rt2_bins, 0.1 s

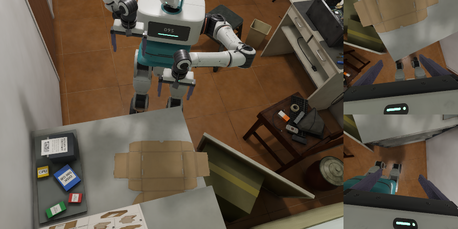R 247 -179 1145, 0 0 -100, 0 -100 0, 128. L 436 59 1086, 0 0 -100, 0 -100 0, 128. Base. Camera 1146 -33 2144, -49 7 -87, -7 99 12

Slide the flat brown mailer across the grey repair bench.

0 128 128 122 128 128 128 0 128 128 122 128 128 128 0 128 128 128
